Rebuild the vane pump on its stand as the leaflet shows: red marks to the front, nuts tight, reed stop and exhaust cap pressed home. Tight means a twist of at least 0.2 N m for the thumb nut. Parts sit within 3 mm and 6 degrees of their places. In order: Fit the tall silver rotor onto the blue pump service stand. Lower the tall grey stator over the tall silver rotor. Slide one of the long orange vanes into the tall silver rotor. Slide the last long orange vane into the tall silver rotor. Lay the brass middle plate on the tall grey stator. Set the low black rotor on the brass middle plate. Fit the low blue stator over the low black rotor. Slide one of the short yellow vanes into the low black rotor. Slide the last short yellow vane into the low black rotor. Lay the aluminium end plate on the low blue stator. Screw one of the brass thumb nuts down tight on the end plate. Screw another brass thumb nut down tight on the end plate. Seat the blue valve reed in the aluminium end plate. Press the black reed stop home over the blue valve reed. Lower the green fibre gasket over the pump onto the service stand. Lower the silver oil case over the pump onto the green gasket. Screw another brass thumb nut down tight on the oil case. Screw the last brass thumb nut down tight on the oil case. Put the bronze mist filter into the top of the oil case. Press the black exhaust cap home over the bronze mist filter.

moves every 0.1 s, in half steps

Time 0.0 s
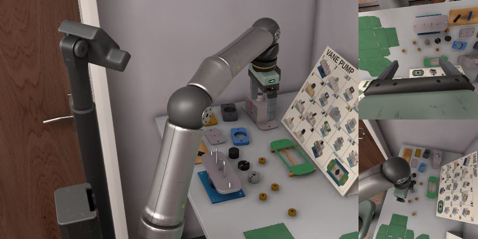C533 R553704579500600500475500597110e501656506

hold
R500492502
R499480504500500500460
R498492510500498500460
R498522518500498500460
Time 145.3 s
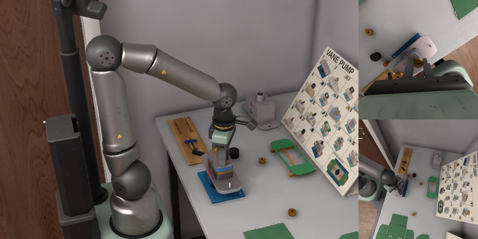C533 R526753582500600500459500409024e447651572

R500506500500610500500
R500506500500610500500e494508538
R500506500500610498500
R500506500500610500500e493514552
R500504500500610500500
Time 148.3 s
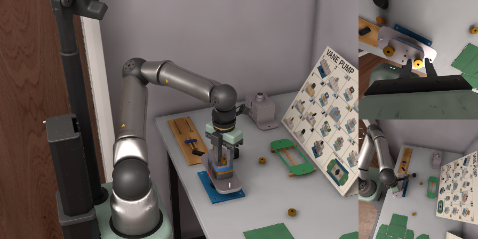C533 R526754582500600500570500429034e460704643

hold
R500500500500494500500
R500498502500454500500
R502498502500412500500e468438467
R500500500500394500500
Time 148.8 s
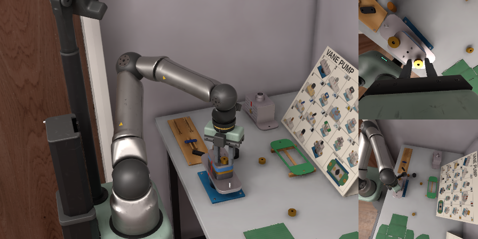C533 R526753582500600500594500467034e456696639

R502500500500392500500e468428450
R500498500500392500500
R500498500500392500500e472432441
R498500500500392500500
R500500500498392500500e478436430
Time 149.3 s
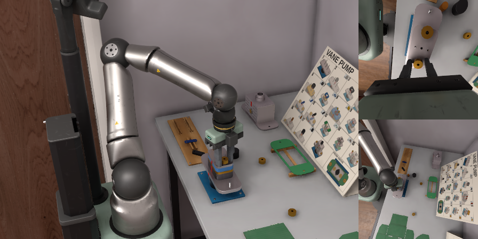C533 R526753582500600500576500565034e448676623

R500500498500392500500e483440427
R500500500500392500500
R500500500500392500500e490448416
R500498500500392500500
R502498500500392500500e499458420
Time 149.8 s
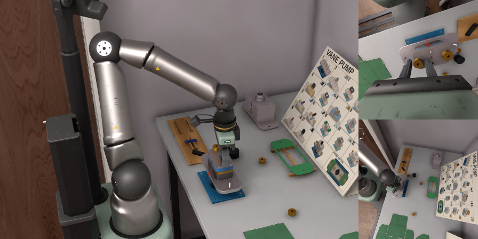C533 R526753582500600500482500598034e444661600

R500500500500394500500
R500500500498394500500e504472427
R500500500500392500500
R500500502500392500500e506482444
R500500500500392500500
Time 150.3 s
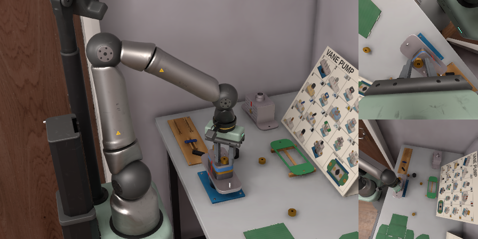C533 R526753582500600500406500535034e446653580

R498500500500392500500
R500500498500392500500e505494468
R500500500500392500500
R500500502500392500500
R500500500500392500500
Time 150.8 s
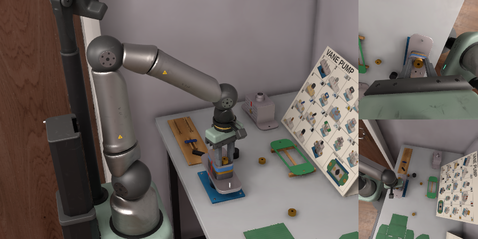C533 R526753582500600500423500436034e448651570

R500500500500392500500e501496488
R500500500500392500500
R500500500500400500500
R500500500500438500500
R500500500500480500500
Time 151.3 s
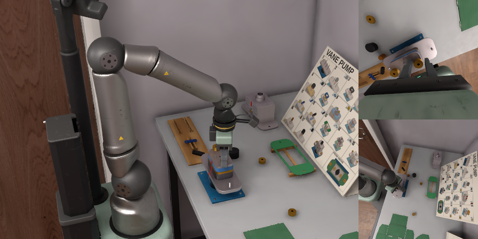C533 R526753582500600500491500400034e449651567

hold
hold
R500498500500500498466
hold
R500500500500500500500
hold
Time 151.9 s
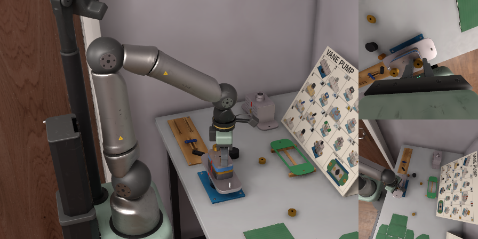C533 R526753582500600500492500400024e448651567

R500500500500508500500
R500500500500546500500
R500500500500588500500
R500500502500606500500e496502520
R500500502502608500500
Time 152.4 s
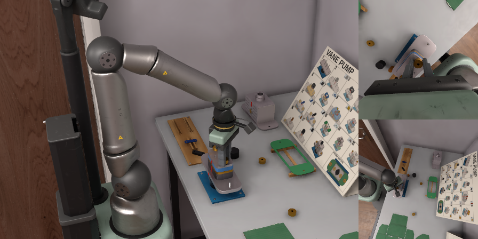C533 R526753582500600500440500420024e448651569

R500500502502608500500
R500500502500608500500e494504525
R500500502500608500500
R500500502500608500500e493508533
R502500502500608500500
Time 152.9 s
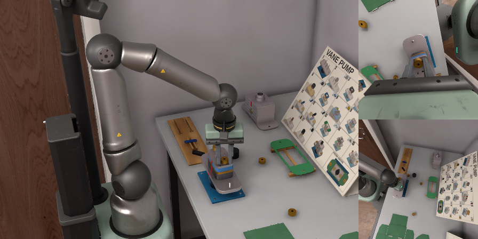C533 R526753582500600500401500511024e446652576

R502500502500610498500e492512547
R502500502500608498500
R502500502500608498500e492520564
R502500502500608498500e492528574
R502500500500608500500e495534579
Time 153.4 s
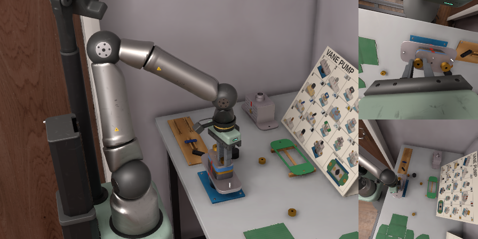C533 R526753582500600500460500591024e445657592

R502500500500608498500
R502500500500610498500e499546588
R502500500500608500500
R502500500500608500500e510558586
R502500500500608500500
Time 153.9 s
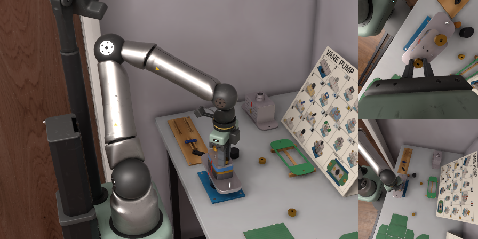C533 R526753582500600500559500581024e446670615

R502500500498608500500e519568580
R502500500498608500500
R500500500498608500500e526572569
R500500500500608500500
R500500500500608500500e533576556
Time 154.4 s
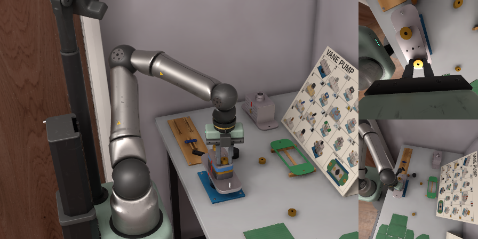C533 R526753582500600500600500490024e452688634

R500500500500608500500
R500500500498602500500e536570541
R500500500498562500500
R500500500500522500500
hold
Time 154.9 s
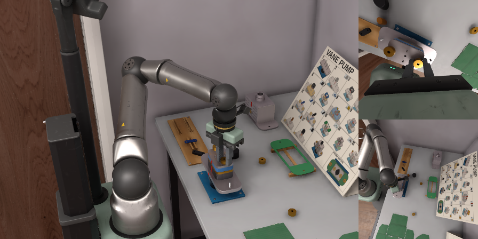C533 R526753582500600500570500428024e459702642

hold
R500500500500498500510
hold
hold
hold
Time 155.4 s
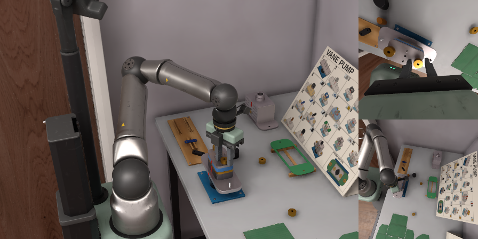C533 R526753582500600500570500429034e459702642

R500500500500492500500
R500500500500454500500e483474486
R500500500500414500500
R498500500500396500500e464432457
R500500500500392500500
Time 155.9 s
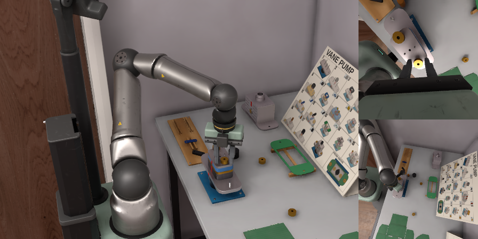C533 R526753582500600500599500486034e454692636

R500500500500392500500e469430444
R500498498500392500500
R500500500500392500500e473434435
R500500500500392500500
R500498500500392500500e481440426
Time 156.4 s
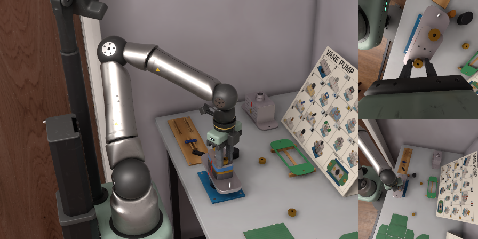C533 R526753582500600500561500579034e446672618

R500498500500392500500
R500500500500392498500e491450420
R500500500500392500500
R500500500498392500500e499460418
R502500500500392500500
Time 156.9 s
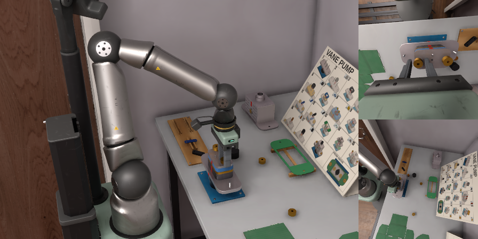C533 R526753582500600500462500593034e444658595

R500500500500394500500e506472428
R500500500500394500500
R500500502500392500500e506484446
R500500500500392500500
R500498500500392500500
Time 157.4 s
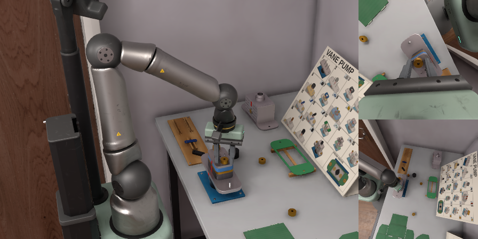C533 R526753582500600500401500515034e446653577

R500498500500392500500e505492468
R500500500500392500500
R500500500500392500500
R500500500500392500500
R500500500500392498500e501498488
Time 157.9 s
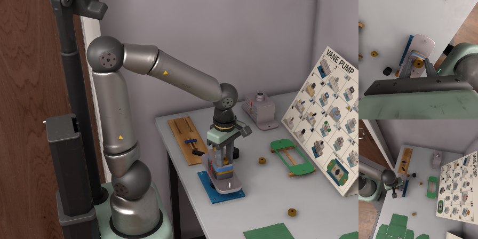C533 R527753582500600500438500422034e448651569

R498500500500392500500
R500500500500398500500
R502500500500438500500
R500500500500480500500
hold
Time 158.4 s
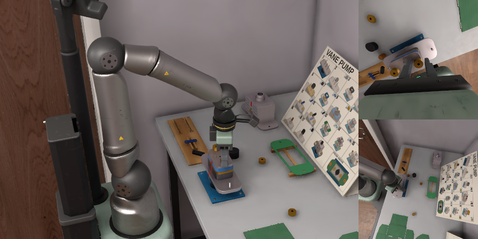C533 R527753582500600500492500400034e449650566

hold
R500500500500500500466
hold
hold
hold
R500500500500508500500
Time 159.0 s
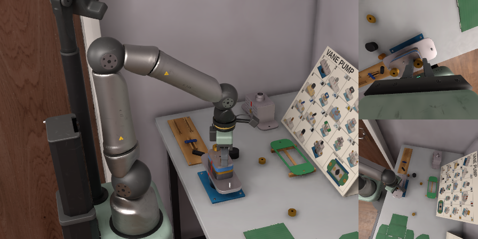C533 R526753582500600500492500400024e449650566

R500500500500546500500
R500500500500588500500e494502517
R500500502500606500500
R500500502500608500500
R500500502500608500500e493504521
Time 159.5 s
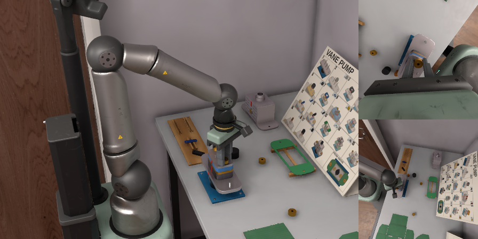C533 R526753582500600500425500434024e448651570

R500500502500608500500
R500500502500608500500
R500500502500608500500e493506533
R502500502500608500500
R502500502500610500500e492512545
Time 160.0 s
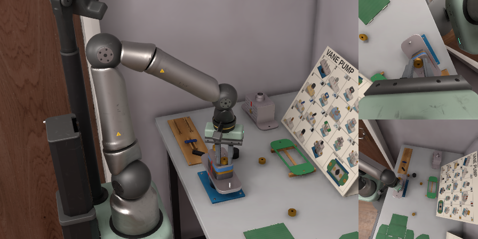C533 R526753582500600500405500531024e446652578

R502500502500608500500
R502500502500608500500e491520561
R502500502500608500500
R502500502500608500500e496530577
R502500500500608500500
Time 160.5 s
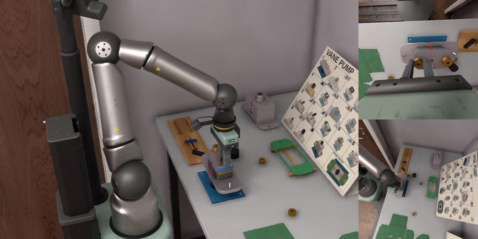C533 R526753582500600500479500598024e444659595

R502500500500608500500e501544588
R502500500500608500500
R502500500498610500500e510558588
R502500500498610500500
R502500500498608500500e517566581
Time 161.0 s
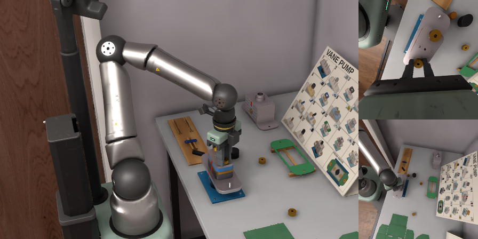C533 R526753582500600500574500567024e446672618

R502500500498608500500
R500500500498608500500e525574571
R500500500498608500500
R500500500498608500500e532576558
R500500500500608500500
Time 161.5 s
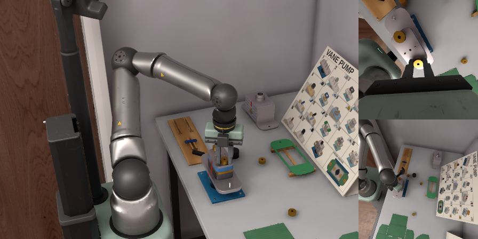C533 R526753582500600500595500470024e454692636

R500500500500600500500e534570542
R500500500500562500500
hold
R500500500500502500500
hold
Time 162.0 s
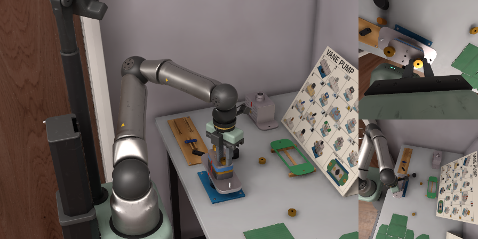C533 R526753582500600500570500429024e459702642

R500500500500500500510
hold
hold
hold
R500500500500492500500
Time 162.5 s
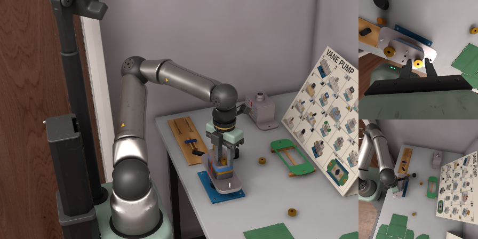C533 R527753582500600500571500429034e459702642

R500500500500454500500
R500500500500412500500e468444468
R498500500500394500500
R500500500498392500500e466432452
R500498498500392500500
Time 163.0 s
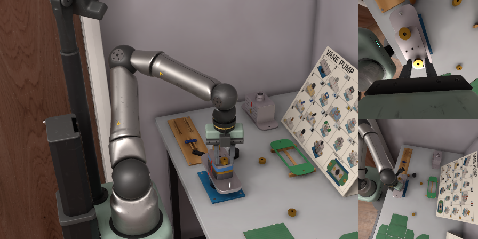C533 R526753582500600500600500508034e452687632

R500500500500392500500e473432437
R500500500500392500500
R500498500500392500500e479438428
R500498500500392500500
R500500500500392500500e486444421
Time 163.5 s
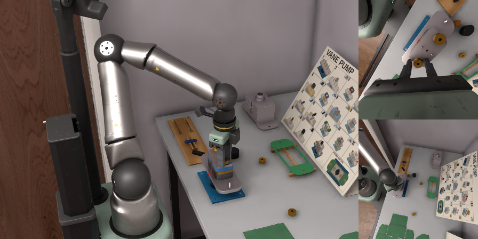C533 R526753582500600500543500590034e445668612

R500500500500392500500
R500500500500392500500e497454418
R500500500500394500500
R500500500500394500500e502468425
R500500500500392500500
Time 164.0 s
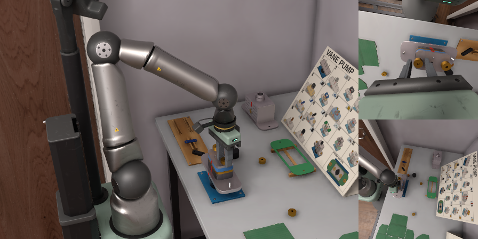C533 R526753582500600500445500583034e445656590

R500500500500392500500e507480438
R500500500500392500500
R500498500500392500500
R500498500500392500500e506490464
R500500500500392500500
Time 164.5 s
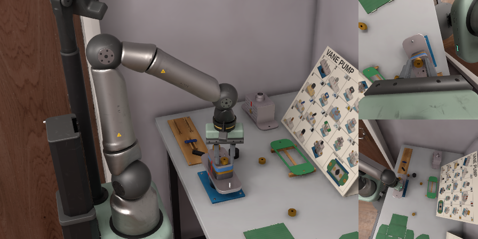C533 R526753582500600500400500494034e447652575

R500500500500392500500
R500500500500392500500
R500500500500392498500e501498486
R500500500500392498500
R500500500500392500500
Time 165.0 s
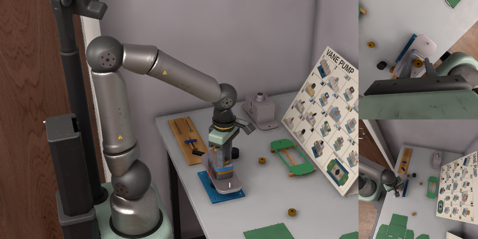C533 R526753582500600500455500411034e448651568

R500500500500400500500
R500500500500438500500
hold
hold
R500500500500500500500
R500500500500500500466
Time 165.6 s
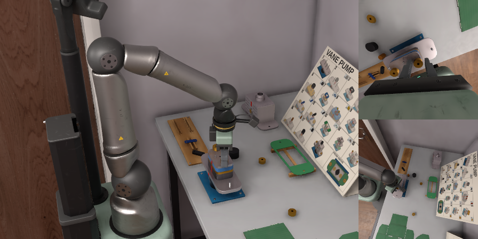C533 R526753582500600500492500400034e449650566

hold
hold
hold
R500500500500524500500
R500500500500568500500e495502515
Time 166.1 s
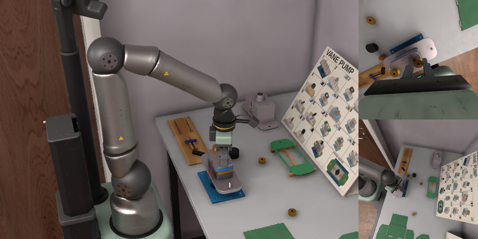C533 R526753582500600500484500401024e449650566

R500500500500600500500
R500500502500608500500
R500500502500608500500e494504519
R500500502500608500500
R500500502500610500500
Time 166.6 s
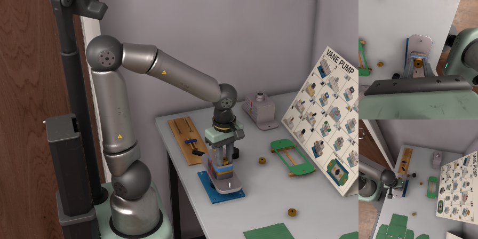C533 R526753582500600500408500460024e447651571

R500500502500608500500e494506529
R500500502500608500500
R502500502500610500500e493510541
R502500502500608500500
R502500502500608500500e492514554
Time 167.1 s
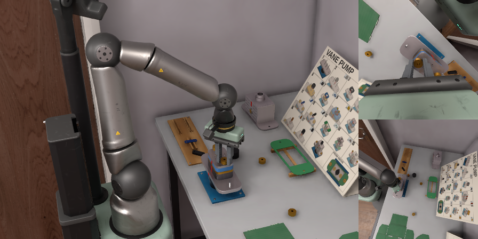C533 R526753582500600500419500559024e446654581

R502500502500608498500
R502500502500608498500e493526572
R502500500500610500500e494534583
R502500500500608500500
R502500500500608498500e502548586
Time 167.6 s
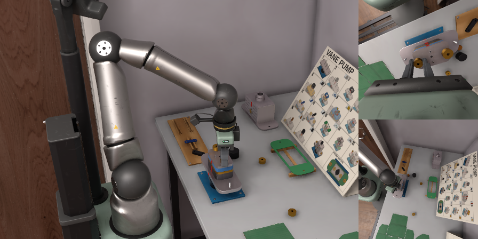C533 R526753582499600500511500599024e444661601

R502500500500608498500
R502500500500608500500e510558586
R502500500500608500500
R502500500498608500500e519568580
R500500500498608500500
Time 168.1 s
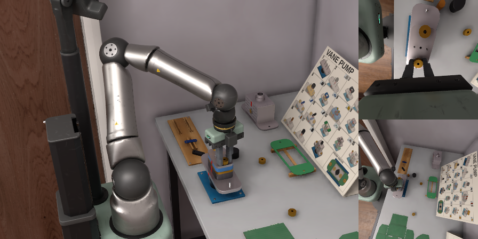C533 R526753582500600500591500541024e448677624

R500500500498610500500e526574569
R500500500500608500500
R500500500500608500500e535574555
R500500500500608500500
R500500500498584500500e529560535
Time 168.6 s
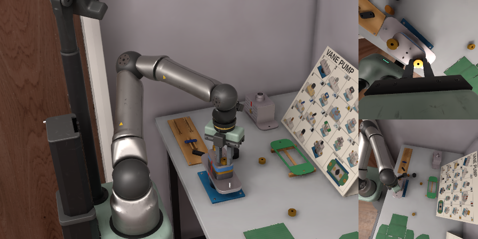C533 R526753582500600501581500442024e457697639

R500500500498540500500
hold
hold
R500500500500498500511
hold
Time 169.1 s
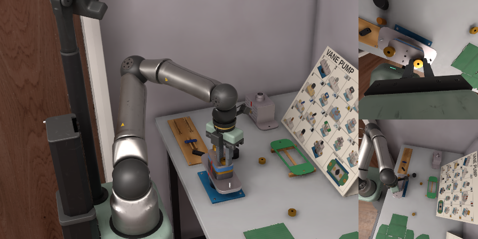C533 R526753582500600500570500429029e459701641

hold
hold
R500500500500494500500
R500500500500454500500
R500500500500412500500e468444467
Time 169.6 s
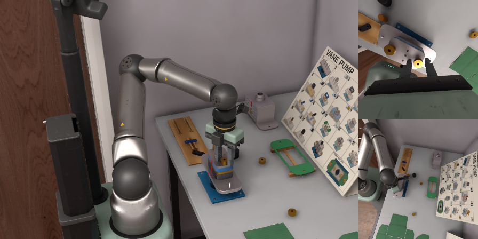C533 R527753582500600500580500440035e457697640

R500498500500394500500
R500500500500392500500e466430448
R498500498500392500500
R500500500500392500500e472434439
R500498500500392500500
